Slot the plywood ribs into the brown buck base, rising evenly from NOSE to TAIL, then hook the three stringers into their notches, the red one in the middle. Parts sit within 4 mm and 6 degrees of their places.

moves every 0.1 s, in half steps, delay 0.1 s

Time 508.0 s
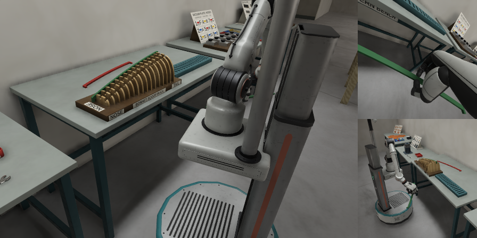C530 R602661590501600503459498591003t524549654i526582656m509564589r485560579l469560572e583517506

R485392525498492500500
R485392525498492500500
R483392525498490500500
R483396527500490502500
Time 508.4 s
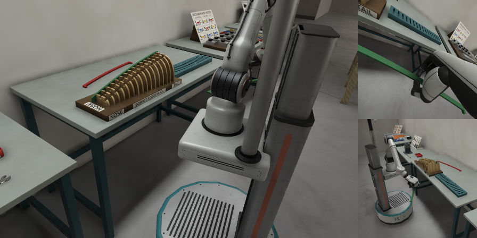C530 R599638595501600502452499588003t524549654i526582656m509564589r485560579l469560572e575509499

R476400531500490502500
R466404540500488502500
R455418549500486504500
R443434555502484506500
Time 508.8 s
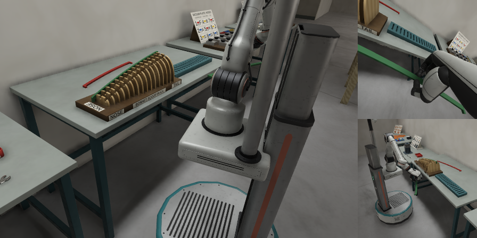C530 R594616602500600502445498584003t524549654i526582656m509564589r485560579l469560572e571506495

R431452564504482506500
R424470566506482508500
R420488569507484510500
R420498569507484510500
